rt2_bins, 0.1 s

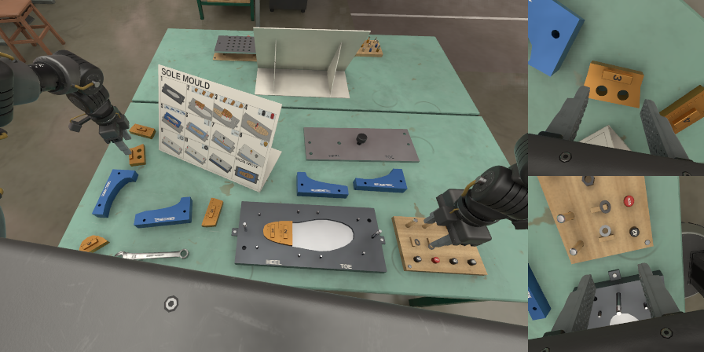R 369 -373 948, 0 -1 -100, -100 -10 0, 48. L 561 557 876, 1 0 -100, 90 44 0, 57. Base. Head 9 59. Camera 118 11 1518, 52 8 -85, 15 -99 0

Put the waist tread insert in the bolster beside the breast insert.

0 128 128 128 128 128 128 143 127 130 124 128 128 128 122 128 128 128 128 128
